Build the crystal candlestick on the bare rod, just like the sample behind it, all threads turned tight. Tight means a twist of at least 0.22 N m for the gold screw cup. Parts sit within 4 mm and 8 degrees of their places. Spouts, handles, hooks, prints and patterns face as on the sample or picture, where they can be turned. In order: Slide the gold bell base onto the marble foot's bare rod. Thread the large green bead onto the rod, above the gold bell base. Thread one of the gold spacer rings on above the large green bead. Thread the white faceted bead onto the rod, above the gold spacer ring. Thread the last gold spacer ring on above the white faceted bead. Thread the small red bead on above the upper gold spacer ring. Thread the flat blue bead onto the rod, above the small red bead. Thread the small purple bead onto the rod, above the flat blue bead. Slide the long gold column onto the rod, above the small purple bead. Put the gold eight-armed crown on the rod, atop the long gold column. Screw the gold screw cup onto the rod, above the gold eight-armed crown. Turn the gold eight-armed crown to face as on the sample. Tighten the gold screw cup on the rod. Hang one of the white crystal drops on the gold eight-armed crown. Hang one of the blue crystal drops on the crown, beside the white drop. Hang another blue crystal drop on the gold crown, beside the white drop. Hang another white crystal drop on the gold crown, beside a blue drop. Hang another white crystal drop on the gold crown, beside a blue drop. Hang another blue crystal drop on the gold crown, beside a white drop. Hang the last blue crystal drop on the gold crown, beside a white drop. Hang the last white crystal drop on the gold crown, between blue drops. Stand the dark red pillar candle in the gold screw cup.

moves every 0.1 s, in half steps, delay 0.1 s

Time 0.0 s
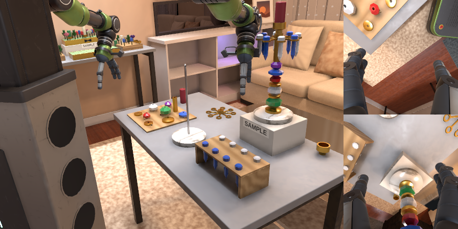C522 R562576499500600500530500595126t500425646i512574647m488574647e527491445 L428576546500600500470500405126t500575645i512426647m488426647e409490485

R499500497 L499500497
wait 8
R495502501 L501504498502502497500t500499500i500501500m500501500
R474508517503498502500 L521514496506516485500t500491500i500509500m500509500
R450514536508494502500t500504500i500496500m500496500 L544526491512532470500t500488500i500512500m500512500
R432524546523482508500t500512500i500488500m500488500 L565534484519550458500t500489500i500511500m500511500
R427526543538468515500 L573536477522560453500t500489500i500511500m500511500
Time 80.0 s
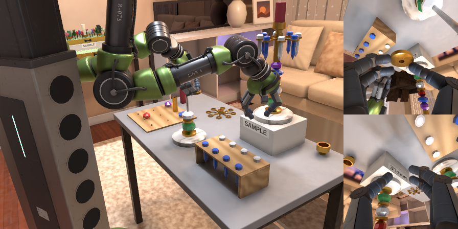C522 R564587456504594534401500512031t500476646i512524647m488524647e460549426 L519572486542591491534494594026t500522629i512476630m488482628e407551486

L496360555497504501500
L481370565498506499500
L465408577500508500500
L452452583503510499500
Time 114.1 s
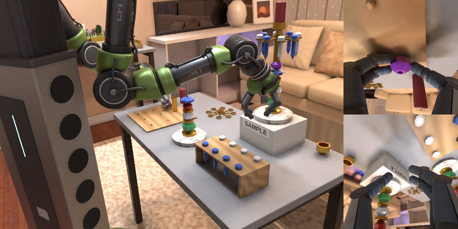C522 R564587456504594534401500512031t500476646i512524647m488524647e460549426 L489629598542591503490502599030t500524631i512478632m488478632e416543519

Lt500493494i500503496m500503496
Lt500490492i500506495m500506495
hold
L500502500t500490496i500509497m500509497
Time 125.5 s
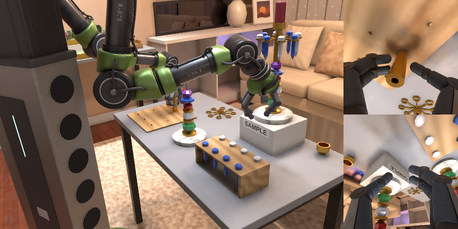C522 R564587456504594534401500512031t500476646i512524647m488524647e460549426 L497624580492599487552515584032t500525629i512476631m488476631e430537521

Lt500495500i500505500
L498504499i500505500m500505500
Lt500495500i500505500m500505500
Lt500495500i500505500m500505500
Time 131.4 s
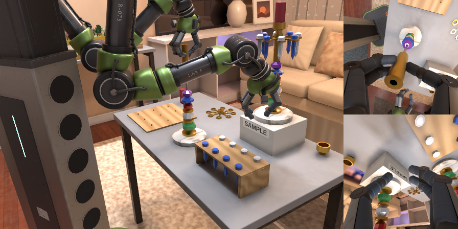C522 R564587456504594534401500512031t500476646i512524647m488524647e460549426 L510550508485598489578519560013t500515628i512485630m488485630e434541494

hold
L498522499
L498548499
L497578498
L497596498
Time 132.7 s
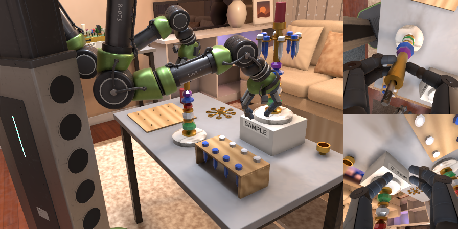C522 R564587456504594534401500512031t500476646i512524647m488524647e460549426 L510573508485598489578519560013t500516629i512485630m488485630e425546493

L498504499t500502500i500498500m500498500
Lt500503500i500497500m500497500
Lt500504500i500496500m500496500
Lt500508501i500492500m500492500
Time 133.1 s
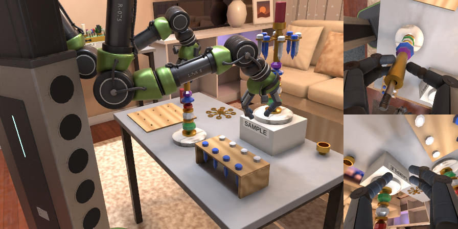C522 R564587456504594534401500512031t500476646i512524647m488524647e460549426 L511574508485598489578518560019t500518629i512482631m488483631e424546493

Lt500506501i500494500
Lm500496500
Li500499500
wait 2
L474492517501494498500
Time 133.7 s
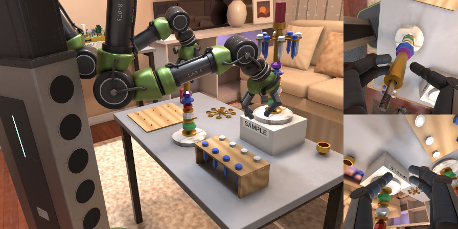C522 R564587456504594534401500512031t500476646i512524647m488524647e460549426 L511574508485598489578518560031t500525630i512476631m488476631e424546493

L449486537504486498500t500503500i500498500m500498500
L413484551506476494500
L384490553507468495500t500502500
L365500547508466493500
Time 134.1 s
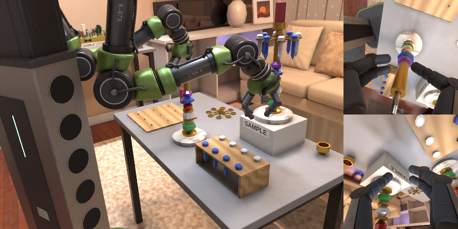C522 R564587456504594534401500512031t500476646i512524647m488524647e460549426 L503572513488599490573516566035t500527630i512475631m488475631e420548493

L355510537510466494500
L351520530509466496500
L352530528509468496500
L363544539506470497500
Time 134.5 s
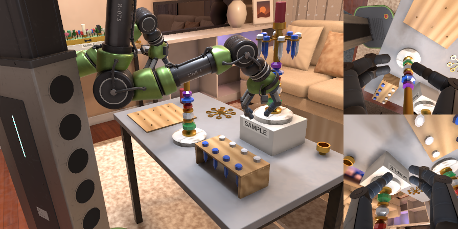C522 R564587456504594534401500512031t500476646i512524647m488524647e460549426 L481573520493599492560510579036t500527630i512474631m488474631e400552491

L377558554506472497500
L410574573506474497500
L442586589506478497500
L482594600506480497500
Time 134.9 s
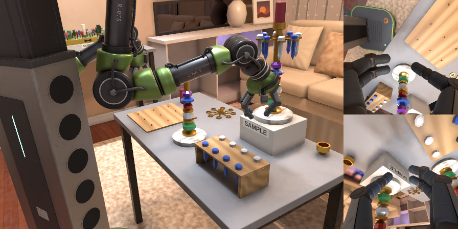C522 R564586456504594534401500512031t500476646i512524647m488524647e460549426 L463582529497600495547506588036t500527630i512474631m488474631e382552485

L511596605506480497500
L529592614506482497500
L535584619506484497500
L532574629505486499500
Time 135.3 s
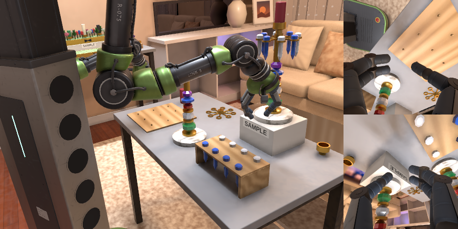C522 R564587456504594534401500512031t500476646i512524647m488524647e460549426 L464597546498600497538504592036t500527630i512474631m488474631e384552485

L525562634505488499500
L516548641504490498500
L506536646504492498500
L498522649504494498500
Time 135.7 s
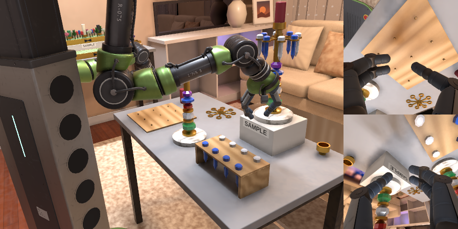C522 R564587456504594534401500512031t500476646i512524647m488524647e460549426 L468606566499600498532502595036t500527630i512474631m488474631e396552493

L488512650
L485504643503496499500
L483500631
L483498606503498499500
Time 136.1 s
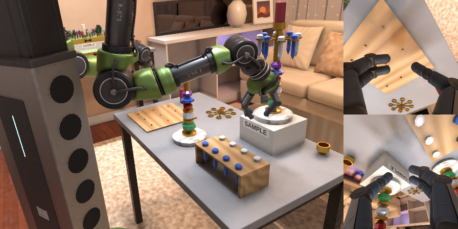C522 R564587457504594534401500512031t500476646i512524647m488524647e460549426 L467609589500600499529501596036t500527630i512474631m488474631e405550506

L487498580
L490498550
hold
hold
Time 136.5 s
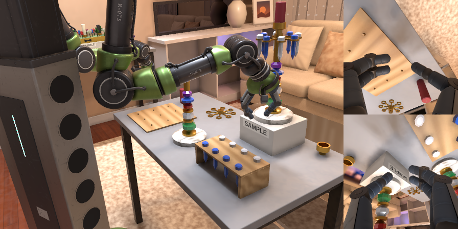C522 R564587457504594534401500512031t500476646i512524647m488524647e460549426 L465608602500600500529500596036t500527630i512474631m488474631e409547515

L499500502
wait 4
L501500498
hold
hold
hold
B500500499
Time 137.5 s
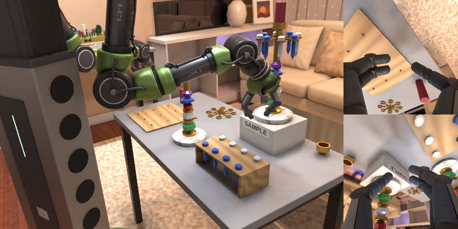C522 R564587456504594534401500512031t500476646i512524647m488524647e460549426 L465608603500600500529500596036t500527630i512474631m488474631e410546516

B501500492
B504499479
B507498464
B510497451
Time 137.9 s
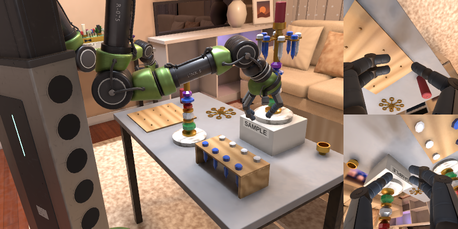C522 R565586451506594533401500516031t500476646i512524647m488524647e460549426 L472608601500600500533500595036t500527630i512474631m488474631e412546517

B512497441
L501502498 B513496433
B514496428
B514496426
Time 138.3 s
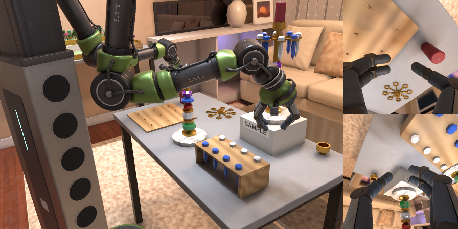C522 R569587430511594532406500533031t500476646i512524647m488524647e461549424 L505608594500600500549500587036t500527630i512474631m488474631e429546521

B513496428
B512496433
B511496442
B509497453
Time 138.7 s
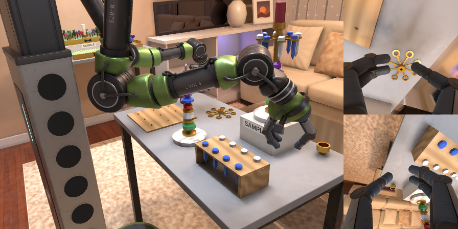C522 R568587404518594529415500552031t500476646i512524647m488524647e461549421 L539608578500600500566500575036t500527630i512474631m488474631e450546523

B507498466
B504499480
hold
hold
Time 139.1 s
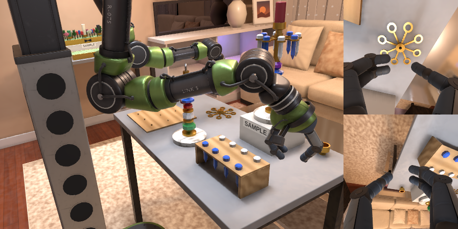C522 R566587393520594527420500560031t500476646i512524647m488524647e461549419 L553608569500600500573500569036t500527630i512474631m488474631e461546522

hold
hold
hold
L500526500
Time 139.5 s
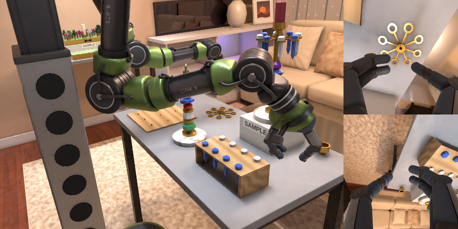C522 R566586394520594527420500559031t500476646i512524647m488524647e461549419 L552608569500600500573500569036t500527630i512474631m488474631e461546521

L500548500
L500560500
L500556500
L498540499
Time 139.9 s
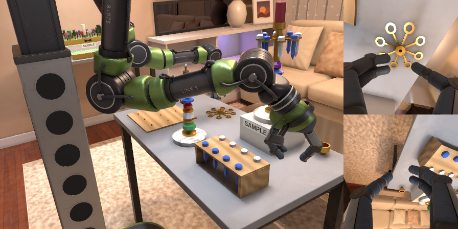C522 R566587394520594527420500559031t500476646i512524647m488524647e461549419 L553614570500600500573500569036t500527630i512474631m488474631e462546522

hold
L498510499
hold
hold
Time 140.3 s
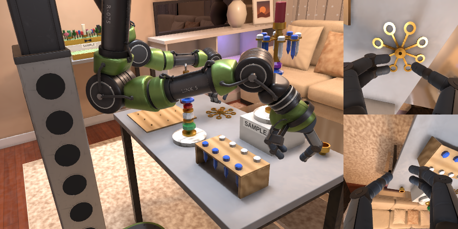C522 R566587394520594527420500559031t500476646i512524647m488524647e461549419 L553618569500600500573500569036t500527630i512474631m488474631e463546522

hold
L498520499
L498540499
L498556499
L498560499
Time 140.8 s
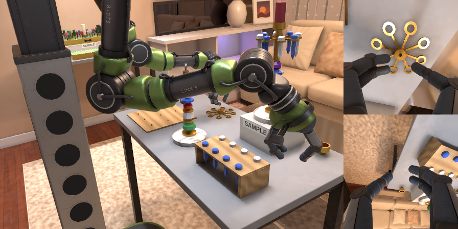C522 R566587394520594527420500559031t500476646i512524647m488524647e461549419 L552622569500600500572500569036t500527630i512474631m488474631e463545522

L498554499500498500500
L498544499
L498532499
L500524500
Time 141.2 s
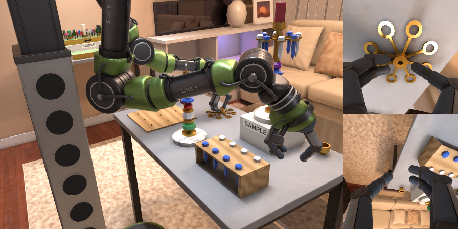C522 R566587394520594527420500559031t500476646i512524647m488524647e461549419 L552630569500600500572500569036t500527630i512474631m488474631e466544524

hold
hold
hold
Lt500496500i500504500m500505500
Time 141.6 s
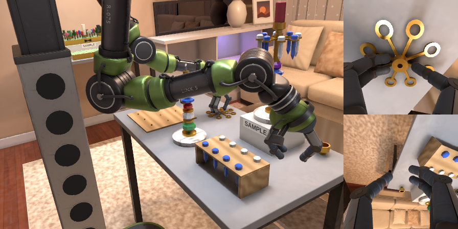C522 R566587394520594527420500559031t500476646i512524647m488524647e461549419 L553632569500600500572500569036t500527630i512474631m488474631e467543524

Lt500495500i500505500
Lt500495500i500505500m500505500
Lt500495500i500505500m500505500
Lt500495500i500505500m500505500
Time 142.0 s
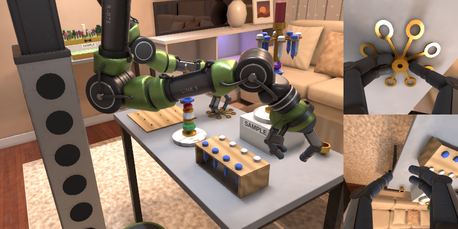C522 R566587394520594527420500559031t500476646i512524647m488524647e461549419 L553632569500600500572500569026t500522630i512479631m488479631e467543524

Lt500495500i500505500m500505500
Lt500499500i500505500m500505500
Lt500498499i500501499m500501499
Lt500495497i500503498m500503498
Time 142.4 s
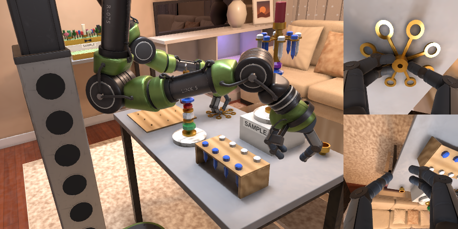C522 R566587393520594527420500559031t500476646i512524647m488524647e461549419 L553632569500600500572500570020t500520630i512483631m488483631e467543524

Lt500491495i500505497m500505497
Lt500491495i500506497m500506497
Li500507497
Lm500507497
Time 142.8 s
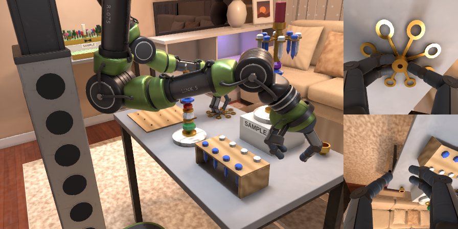C522 R566587394520594527420500559031t500476646i512524647m488524647e461549419 L553632569500600500572500569019t500518629i512482631m488483631e467543524

hold
hold
L498478499
L498450499
L497412494
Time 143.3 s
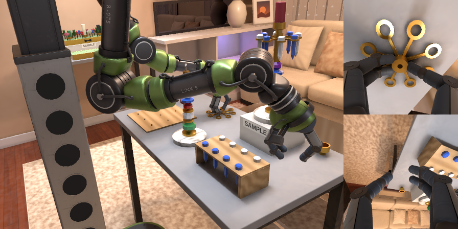C522 R566587394520594527420500559031t500475646i512524647m488524647e461549419 L553631569500600500572500570018t500518629i512482631m488483631e467543524

L495382485
L488364472
L483356461
L480358447
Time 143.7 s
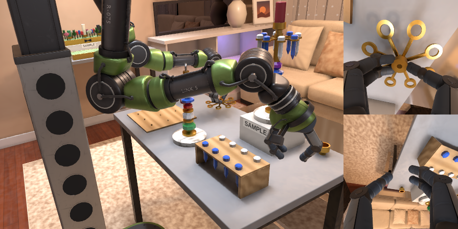C522 R566586394520594527420500559031t500476646i512524647m488524647e461549419 L552615568500600500572500570018t500517628i512482631m488483631e461546521

L476362438
L473364431
L471366430
L469366429
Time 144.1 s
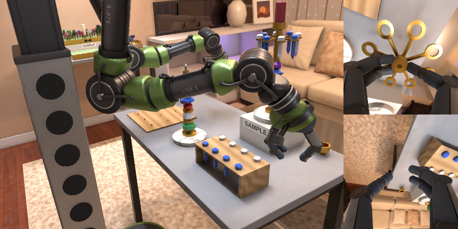C522 R566587394520594527420500559031t500476646i512524647m488524647e461549419 L549593559501600500572499569018t500517628i512482631m488483631e455549517

L472366429t500494498i500508496m500507496
L468368427499498502500
L466372423
L457378418
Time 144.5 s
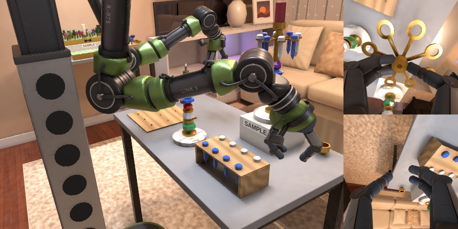C522 R566587393520594527420500559031t500475646i512524647m488524647e461549419 L544572548501600500572499570018t500518628i512482631m488483631e454549514

L447388412
L431408403
L416428397
L404454394
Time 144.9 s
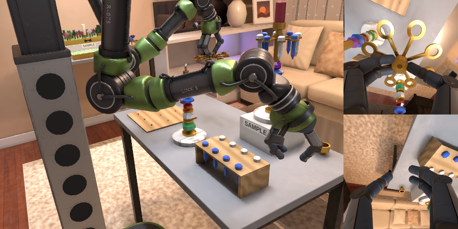C522 R566587393520594527420500559031t500476646i512524647m488524647e461549419 L537554535501600500571499570018t500518629i512482631m488483631e454549511

L395476394
L396494399499498502500
L403506408
L422516427
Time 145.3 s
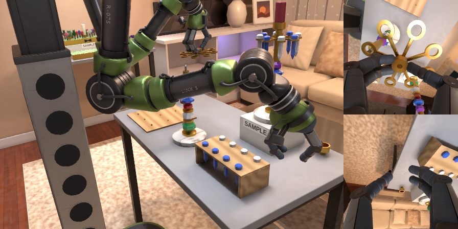C522 R566587393520594527420500559031t500476646i512524647m488524647e461549419 L522548519501600500571499570018t500518629i512482631m488483631e445551507

L443524447
L465520468
L481514485
hold
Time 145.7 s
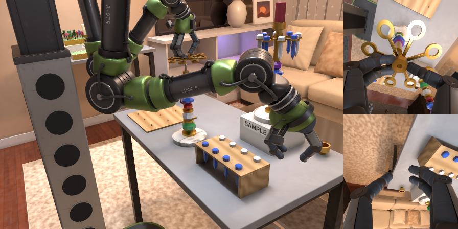C522 R566587393520594527420500559031t500476646i512524647m488524647e461549419 L511550509500600500571500571018t500518629i512482631m488483631e435552507

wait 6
L497502501
hold
hold
L498504499
L498506499496498502500
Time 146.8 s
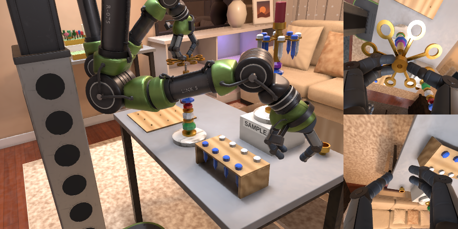C522 R566587393520594527420500559031t500476646i512524647m488524647e461549419 L510551508500600500571500571018t500518629i512482631m488483631e434552507

L500508500494496506500
L500510500492496507500t500494499i500508495m500508496
L500512500493496508500
L498514499495498504500
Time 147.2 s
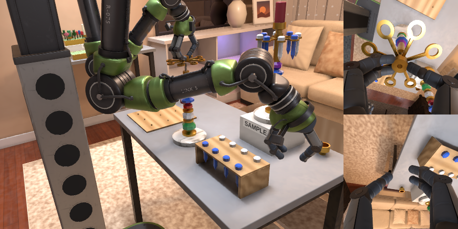C522 R566587393520594527420500559031t500476646i512524647m488524647e461549419 L510552508498600498570503572018t500518629i512482631m488483631e435552507

L498514499
L497514501
L497514501
L497516501
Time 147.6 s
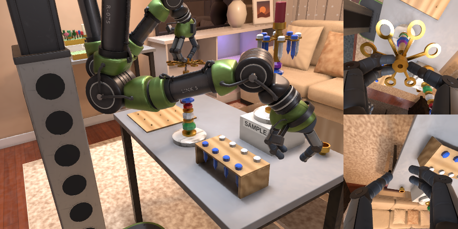C522 R566587393520594527420500559031t500476646i512524647m488524647e461549419 L511554508496600496569506572019t500519630i512483631m488483631e435552507

L497514501
hold
hold
L498502499
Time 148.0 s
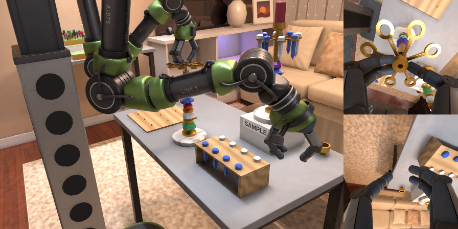C522 R566587393520594527420500559031t500476646i512524647m488524647e461549419 L510556508496600496569506572019t500519630i512483631m488483631e433552507

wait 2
L498516499
L498528499
L498534499
L497530501t500494498i500506497m500505497
